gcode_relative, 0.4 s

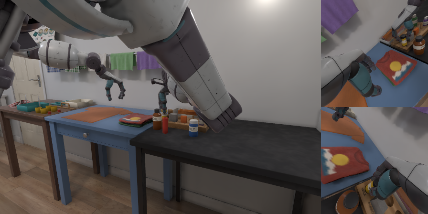R 776 162 876, 0 -1 -100, 72 70 -1, 21, tips 21 36 153, 30 77 154, 6 78 154. L 633 433 956, 0 0 -100, -99 15 0, 60, tips 22 -18 153, 30 -98 154, 6 -98 154. Base. Camera -110 -418 1120, 81 55 -21, 56 -83 -1

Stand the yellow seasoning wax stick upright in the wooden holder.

T1 G91 G1 X0.3 Y0.4 Z-2.9 A0.0 B0.0 C0.0 S6.7
T2 G91 G1 X0.0 Y0.0 Z0.0 A0.0 B0.0 C0.0 S60.5
